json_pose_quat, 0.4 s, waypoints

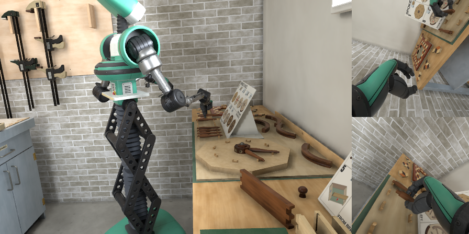R 489 13 928, 20 20 -96, 53 80 28, 15, tips 14 32 124, 23 62 125, 6 62 125, -10 41 60, -21 40 54. L 397 360 1055, 48 32 -82, -80 55 -25, 26, tips 15 -26 124, 24 -67 126, 7 -68 125, -10 -41 66, -21 -39 59. Base. Camera -444 -1481 1344, 42 88 -23, 89 -45 -7
{"right": {"position": [0.489, 0.013, 0.928], "rotation": [0.070, 0.292, 0.946, 0.125], "gripper": 0.015, "thumb": [0.014, 0.032, 0.124], "index": [0.023, 0.062, 0.125], "middle": [0.006, 0.062, 0.125], "ring": [-0.010, 0.041, 0.060], "little": [-0.021, 0.040, 0.054]}, "left": {"position": [0.397, 0.360, 1.055], "rotation": [0.300, -0.474, 0.828, 0.019], "gripper": 0.026, "thumb": [0.015, -0.026, 0.124], "index": [0.024, -0.067, 0.126], "middle": [0.007, -0.068, 0.125], "ring": [-0.010, -0.041, 0.066], "little": [-0.021, -0.039, 0.059]}, "base": [0.000, 0.000, 0.000]}

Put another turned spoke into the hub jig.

{"right": {"position": [0.476, -0.064, 0.971], "rotation": [0.147, 0.404, 0.897, 0.098], "gripper": 0.001, "thumb": [0.016, 0.036, 0.123], "index": [0.023, 0.059, 0.125], "middle": [0.006, 0.060, 0.124]}, "left": {"position": [0.397, 0.360, 1.056], "thumb": [0.015, -0.027, 0.124]}}
